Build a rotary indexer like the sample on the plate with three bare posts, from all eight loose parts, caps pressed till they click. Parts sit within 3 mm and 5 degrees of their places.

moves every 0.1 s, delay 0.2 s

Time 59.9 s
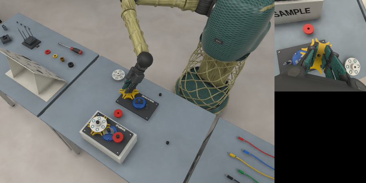C557 R484762424457587477455501589021e484692554

hold
hold
R500504500
R501509499
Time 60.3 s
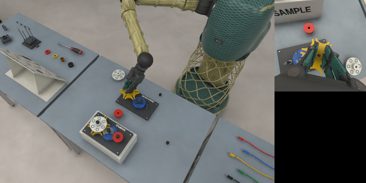C557 R484762424458588477455501589021e484693554

R501511499
R501509499
R501509500
R500511500
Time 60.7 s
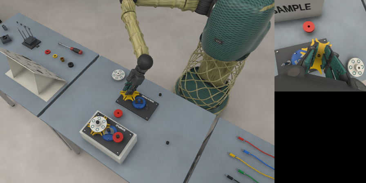C557 R484766423458588477455501589021e484694553

R500516500
R500518500
R500515500
R500511500
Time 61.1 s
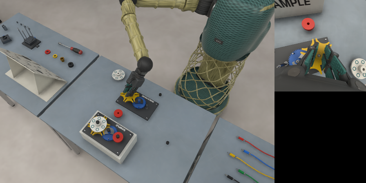C557 R484773424458588477455501589021e484697552

R500508500
R500506500
R500503500
hold
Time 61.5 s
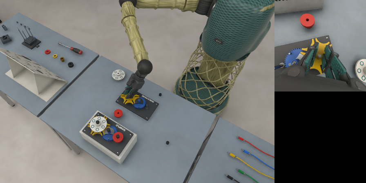C557 R484777424458588477455501589021e484698552

hold
R500501500500500500513
hold
hold
hold
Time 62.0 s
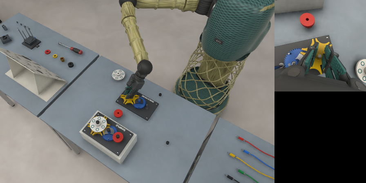C557 R484777424458588477455502589029e484698552

hold
hold
R501490500
R500479501e500495505
R499468504500499500500
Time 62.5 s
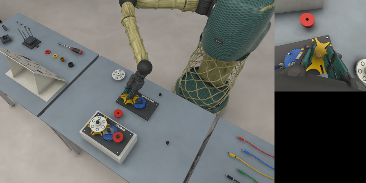C557 R484777424458588477455501589034e484698552

R496466511500499500524
R490473525501498500500
R485485539501497499500
R481496547501497499500
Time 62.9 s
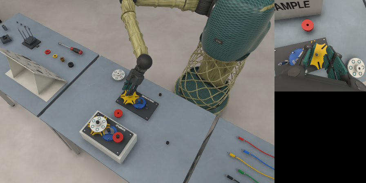C557 R482764427458588477453501589048e484693560

R480503550501497499500
R480509550501497499500e502514557
R480512549501497499500
R480515547501497500500
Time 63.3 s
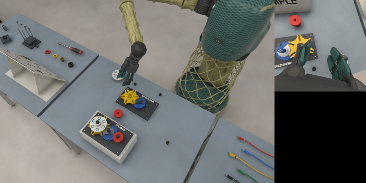C557 R474763448460589476449501586058e484696584

R482516542501497500500
R487515530
R492512518
R496506507
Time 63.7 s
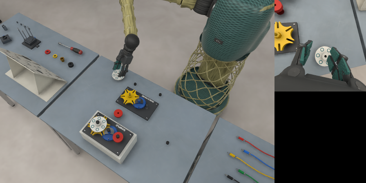C557 R466769468462589475445500584058e487702602

hold
R501499500
hold
hold
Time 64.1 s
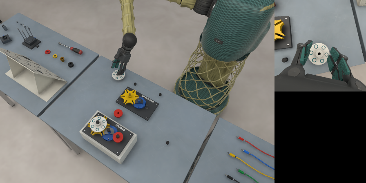C557 R465772471462589475445500584058e488702604

hold
R498507500
R497514500
R497516500
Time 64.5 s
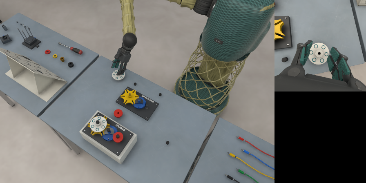C557 R464773471462589475445500584058e488703604

R497515500
R498512499
R499509499
R500504499
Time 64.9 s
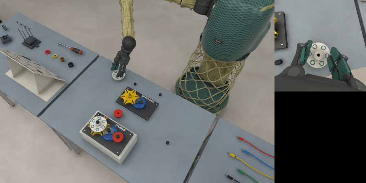C557 R463780471462589475446500584058e487704603

R500501499
hold
R501499500500500500460
R501499500500500500460
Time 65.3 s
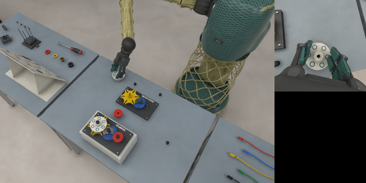C557 R462781471462589475445500584058e487704603

R501499500500500500460
R501500499500500500460
R500500500500500500490
R500500500500500500490
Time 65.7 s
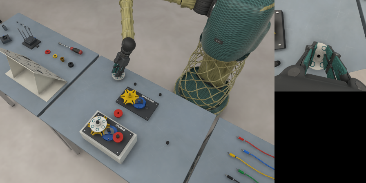C557 R463781471462589475445500584029e487704603

R500500500500500500490
hold
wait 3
R501492498
R501483495500499500500
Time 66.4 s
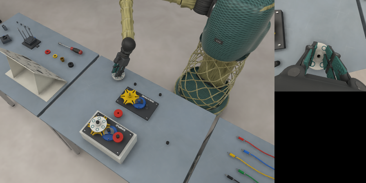C557 R462781471462589475445500584029e487704603

R503476483500497500500e498494489
R505474471500496500500e495493476
R508475461501494500500
R512477455500493500500
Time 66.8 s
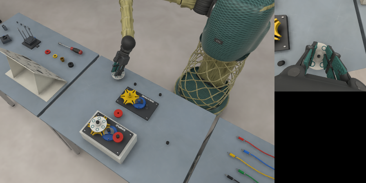C557 R463774466463589474443500582029e486702598

R516481454500492501500
R519481454499492501500
R522483455499493500500
R525484457500493500500e499492462
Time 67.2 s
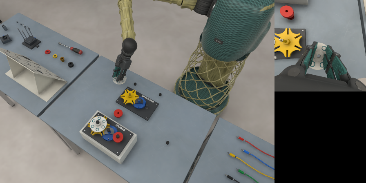C557 R468765447465589471435499576029e484696581

R527487461500493500500
R527491466500493500500
R521496475
R514500485499498500500
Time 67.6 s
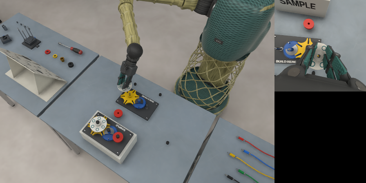C557 R479759428469589468427500568029e484692565

R507502493
hold
hold
R501499500
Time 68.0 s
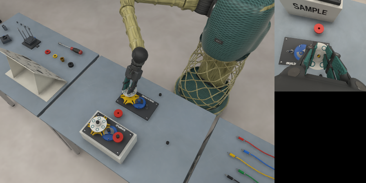C557 R484759422470589466425500566029e484692561

hold
hold
R500505500
R500511500501500500500
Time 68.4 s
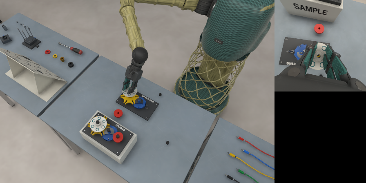C557 R484759422470589466425500566029e484692561

R500513500
R501512500
R501513500
R501515500
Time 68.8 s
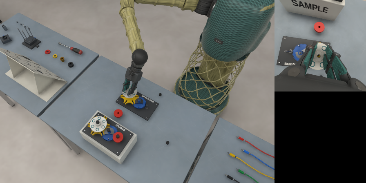C557 R484763422470589467425500566029e484693560

R501514500
R501512500e499508499
R500509500
R500508500
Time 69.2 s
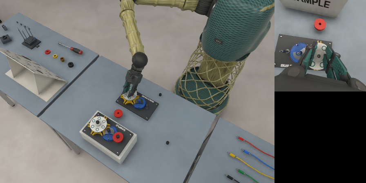C557 R484769423470589467425500566029e483696559

hold
hold
hold
R501500499500500500514
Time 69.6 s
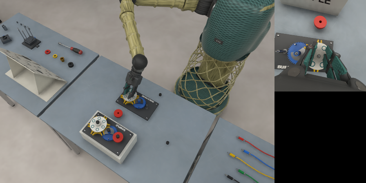C557 R484772423470589467425500566029e483697559

hold
hold
hold
hold
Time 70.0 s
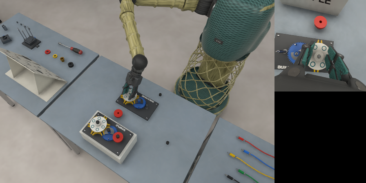C557 R484772422470589467425500566043e483697559

hold
R500490500
R499482497500500500539
R494481488
R487487476
R480495464499499501500
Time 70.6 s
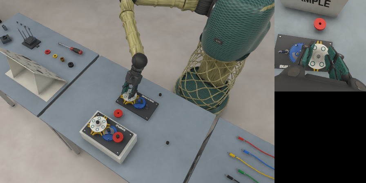C557 R483767421470589466425500566049e484695557

R476503457e504508465
R476508457499499501500
R479512461499499501500
R485512472
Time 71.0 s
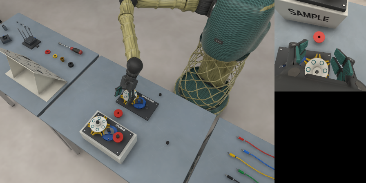C557 R474766406470589466424500565082e485697543

R491511483
R495506493
R499503498499499500500
hold
